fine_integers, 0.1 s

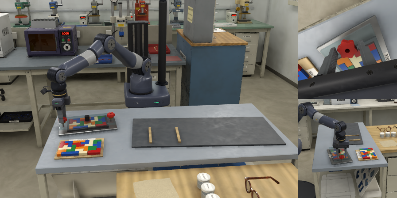R 531 -425 57, 0 1 -100, -100 10 0, 45. Base. Camera 1923 -145 716, -92 10 -38, 11 99 0
53118,-42475,5671,-21106,23230,104,4481,0,0,0

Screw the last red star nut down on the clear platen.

53089,-42440,5672,-26184,17348,140,4480,2,0,1
